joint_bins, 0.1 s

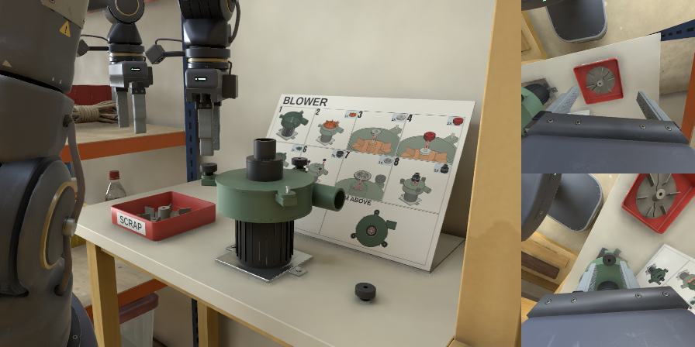R joints -50 29 -24 93 -7 70 81, 421 -38 195, 0 0 -100, 77 63 0, 42. L joints -17 12 -6 99 -19 74 3, 417 206 211, 0 0 -100, 24 97 0, 110. Torso joints 453. Base. Camera -8 -564 304, 70 68 -23, 69 -72 0

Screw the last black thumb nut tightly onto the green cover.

135 122 130 124 124 136 105 97 128 128 128 128 128 128 128 254 128 128 128 128
